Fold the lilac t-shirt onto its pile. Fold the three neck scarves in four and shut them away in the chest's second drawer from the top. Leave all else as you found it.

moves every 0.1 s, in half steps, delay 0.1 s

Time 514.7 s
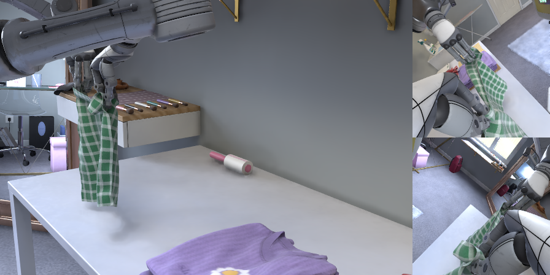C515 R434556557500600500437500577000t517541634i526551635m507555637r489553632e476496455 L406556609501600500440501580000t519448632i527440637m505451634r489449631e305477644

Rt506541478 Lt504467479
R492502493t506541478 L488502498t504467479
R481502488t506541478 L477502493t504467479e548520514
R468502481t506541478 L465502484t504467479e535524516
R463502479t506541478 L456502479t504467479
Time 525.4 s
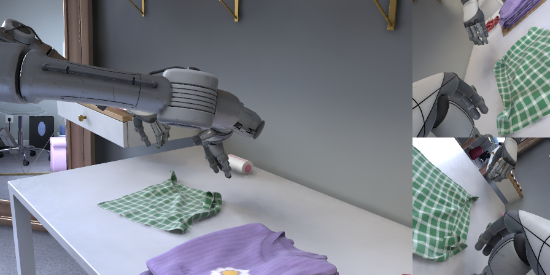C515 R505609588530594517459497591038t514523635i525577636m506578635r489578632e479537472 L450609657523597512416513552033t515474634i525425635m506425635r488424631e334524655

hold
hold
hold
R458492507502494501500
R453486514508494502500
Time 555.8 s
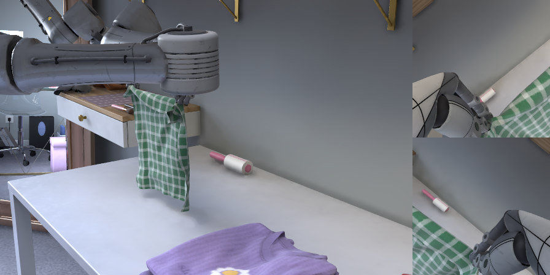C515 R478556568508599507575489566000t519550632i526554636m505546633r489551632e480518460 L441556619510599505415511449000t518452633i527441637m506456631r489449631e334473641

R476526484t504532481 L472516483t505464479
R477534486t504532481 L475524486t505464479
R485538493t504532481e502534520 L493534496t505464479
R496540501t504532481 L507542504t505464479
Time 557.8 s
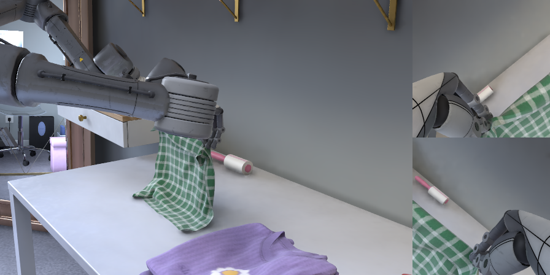C515 R496589581510599509574487565000t519550632i527554636m505546633r489551632e479539466 L459585633512599507415514449000t518452633i527441637m506456631r489449631e351494645

R525524521503500499500t504532481 L525526519501500498500t505464479
R525524519t504532481e492522556 L524528518t505464479
R525526519t504532481e491522560 L523526520t505464479
R522526522501500498500t504532481e488526563 L523526520t505464479
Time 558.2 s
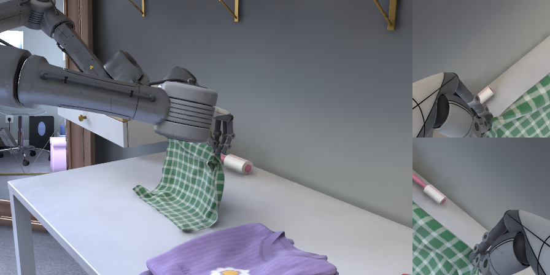C515 R502594586511599510574486565000t519551632i527555636m505546633r489551632e479542469 L466590637513599507415515450000t518452633i527441637m506456631r489449631e355499645

R519526521t504532481e487526565 L524528518503500499500t505464479
R517526520503498499500t504532481 L522530518t505464479
R516524522t504532481 L520532515t505464479
R513524523t504532481 L520530515t505464479
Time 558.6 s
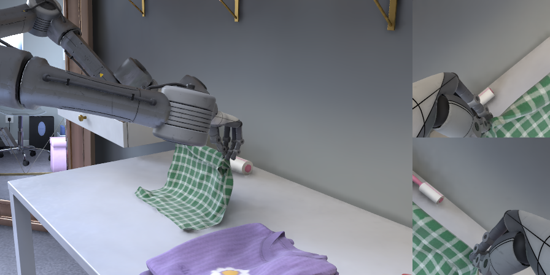C515 R509599591512599510574484565000t519551632i527555636m505546633r489551632e478544474 L472595642514599508415516450000t518452633i527441637m506456631r489449631e359505644

R509524524500496500500t504532481 L520532511t505464479
R503522524t504532481 L515530507t505464479e570552466
R495516522503494499500t504532481 L508526501499502502500t505464479
R485510514t504532481 L500520494t505464479
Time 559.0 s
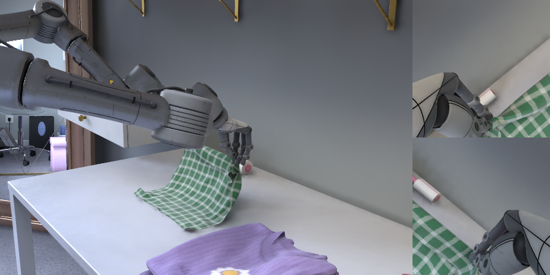C515 R515604596512599510574484565000t519551632i527555636m505546633r489551632e477547479 L479600646514599509415517449000t518452633i527441637m506456631r489449631e364509643

R474504508t504532481 Lt505464479
R468500507501494503500t504532481 L487514481t505464479
Rt504532481 Lt505464479
Rt504532481 Lt505464479
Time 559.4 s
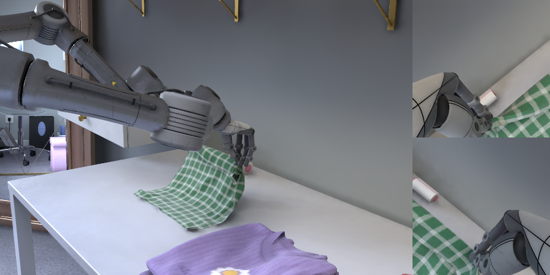C515 R517605596513599511574483565000t519551632i527555636m505546633r489551632e476548480 L480600648515598509416517449000t518452633i527441637m506456631r489449631e365510642

Rt504532481 Lt505464479
Rt504532481 Lt505464479
Rt504532481 Lt505464479
Rt504532481 Lt505464479
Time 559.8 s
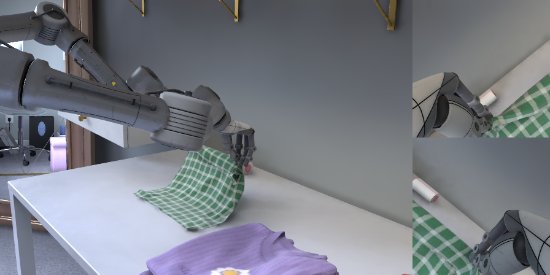C515 R517605596513599511574483565000t519551632i527555636m505546633r489551632e476548480 L480600648515598509416517449000t518452633i527441637m506456631r489449631e365511642

Rt504532481 Lt505464479
Rt504532481 Lt505464479
Rt504532481 Lt505464479
Rt504532481 Lt505464479
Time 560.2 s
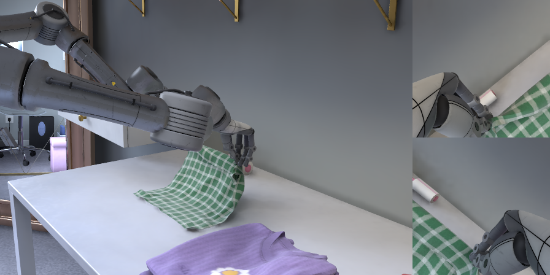C515 R517605596513599511574483565000t519551632i527555636m505546633r489551632e476548480 L480600648515598509416517449000t518452633i527441637m506456631r489449631e365511642

Rt504532481 Lt505464479
Rt504532481 Lt505464479
Rt504532481 Lt505464479
Rt504532481 Lt505464479
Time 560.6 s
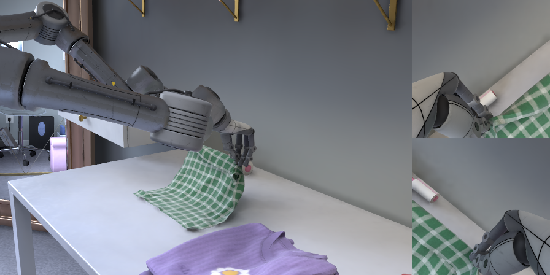C515 R517605596513599511574483565000t519551632i527555636m505546633r489551632e476548480 L480600648515598509416517449000t518452633i527441637m506456631r489449631e365511642

Rt504532481 Lt505464479
Rt504532481 Lt505464479
Rt504532481 Lt505464479
Rt504532481 Lt505464479
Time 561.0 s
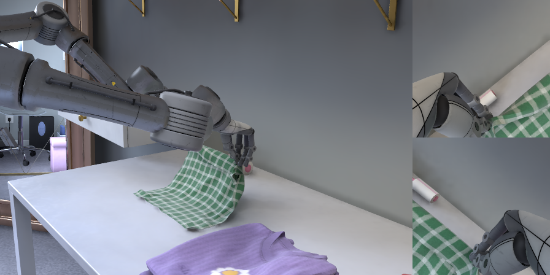C515 R517605596513599511574483565000t519551632i527555636m505546633r489551632e476548480 L480600648515598509416517449000t518452633i527441637m506456631r489449631e365511642

Rt504532481 Lt505464479
Rt504532481 Lt505464479
Rt504532481 Lt505464479
Rt504532481 Lt505464479
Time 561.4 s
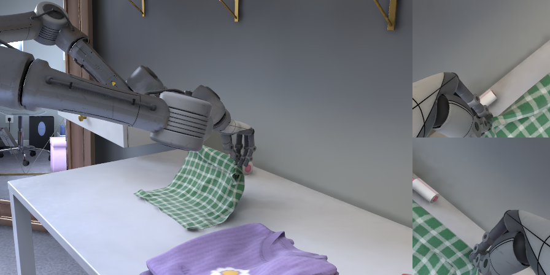C515 R517605596513599511574483565000t519551632i527555636m505546633r489551632e476548480 L480600648515598509416517449000t518452633i527441637m506456631r489449631e365511642

Rt504532481 Lt505464479
Rt504532481 Lt505464479
Rt504532481 Lt505464479
Rt504532481 Lt505464479
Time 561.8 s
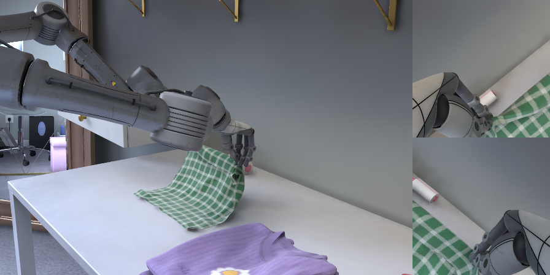C515 R517605596513599511574483565000t519551632i527555636m505546633r489551632e476548480 L480600648515598509416517449000t518452633i527441637m506456631r489449631e365511642

Rt504532481 Lt505464479
Rt504532481 Lt505464479
Rt504532481 Lt505464479
R466500508t504532481 Lt505464479
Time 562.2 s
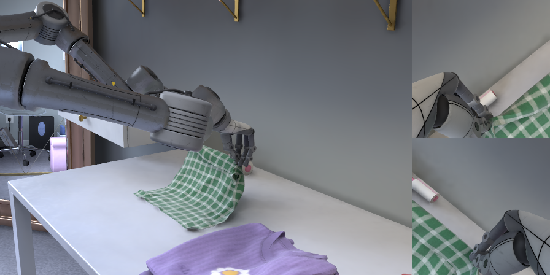C515 R517605596513599511574483565000t519551632i527555636m505546633r489551632e476548480 L480600648515598509416517449000t518452633i527441637m506456631r489449631e365511642

Rt504532481 Lt505464479
Rt504532481 Lt505464479
Rt504532481 Lt505464479
Rt504532481 Lt505464479
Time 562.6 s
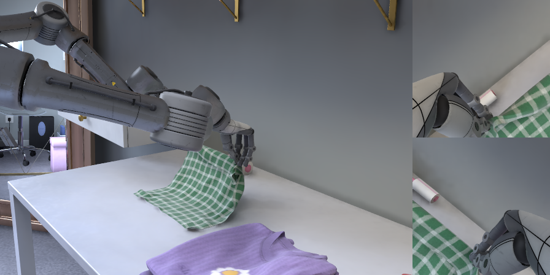C515 R517605596513599511574483565000t519551632i527555636m505546633r489551632e476548480 L480600648515598509416517449000t518452633i527441637m506456631r489449631e365511642

Rt504532481 Lt505464479
Rt504532481 Lt505464479
Rt504532481 Lt505464479
Rt504532481 L484516478t505464479
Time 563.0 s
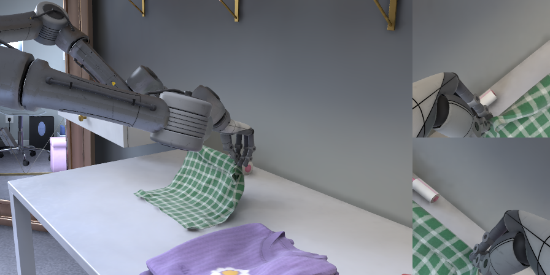C515 R517605596513599511574483565000t519551632i527555636m505546633r489551632e476548480 L480600648515598509416517449000t518452633i527441637m506456631r489449631e365511642

R463502503499494504500t504532481 L481518475496504505500t505464479
R459506497498496506500t504532481 L477522474495504509500t505464479
R454512492496496507500t504532481 L471526472494504511500t505464479
R451514488493496508500t504532481 L468528469494504511500t505464479
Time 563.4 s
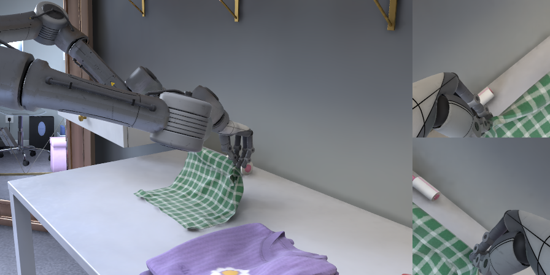C515 R515606595511599510575485564000t519551632i527555636m505546633r489551632e476549479 L478602646513599507415515450000t518452633i527441637m506455631r489449631e365511642

R451514488493498508500t504532481 L464530467494504513500t505464479
R451514488495498509500t504532481 L466530470494504513500t505464479
R452516486494496511500t504532481 L467530472496504513500t505464479
R456516488493496508500t504532481e490506543 L464530474496502513500t505464479
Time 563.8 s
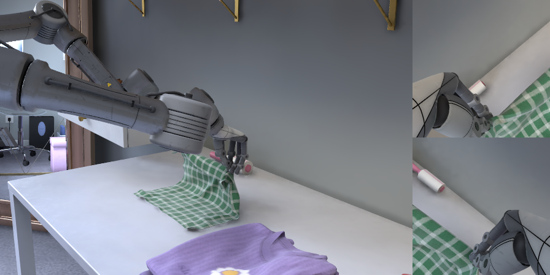C515 R510609591506600505577492563000t519551632i527555636m505546633r489551632e476549478 L473606642507600504413508451000t518451633i527441637m506455631r489449631e364510643

R456516488493496508500t504532481 L466528476494502511500t505464479e549522472
R458514486493496508500t504532481 L465528478494500511500t505464479
R458516486495496509500t504532481 L467526479497500510500t505464479
R458518486495496509500t504532481 L466528481497500510500t505464479
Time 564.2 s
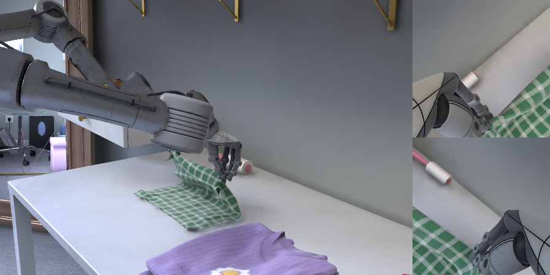C515 R505613587501600501578499563000t519551632i527555636m505546633r489551632e477549476 L468610638501600500413501452000t518451633i527441637m506455631r489449631e365509642

R460518487494498506500t504532481 L466528481496500511500t505464479
R460516487494498506500t504532481 L466528481496500511500t505464479
R462516488493496508500t504532481 L466526481496500511500t505464479
R464518486493496508500t504532481 L466526483496500511500t505465479
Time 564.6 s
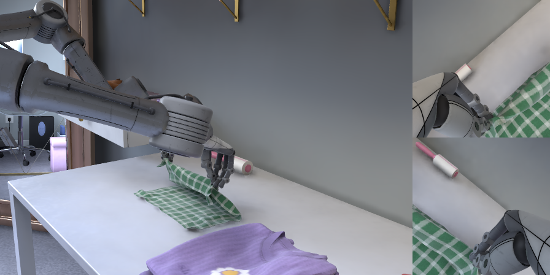C515 R500617584496600497578505563000t519551632i527555636m505546633r489551632e476550475 L462615634496600497412495452000t518451633i528441637m506455631r489449631e364509643

R464518486493498508500t504532481 L468526483497500510500t505465479
R465518484494498506500t504532481 L468528483497500510500t505465479e546526475
R465516484496498507500t504532481 L468528483497500510500t505465479e548526474
R468518483496498507500t504532481 L468526483497500510500t505465479e546526475
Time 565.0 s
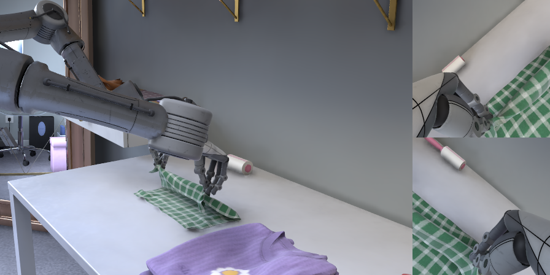C515 R494620580492599493577511563000t519551632i527555636m505546633r489551632e476551474 L457619630490599494413489452000t518451633i528441637m506455631r489449631e365510643

R470520484493498508500t504532481 L466526483497500510500t505465479e546528475
R470518484493500508500t504532481 L466526483497500510500t505465479
R471518484494500506500t504532481 L466528483496498511500t505465479
R473518485494500506500t504532481 L466528483496500511500t505465479
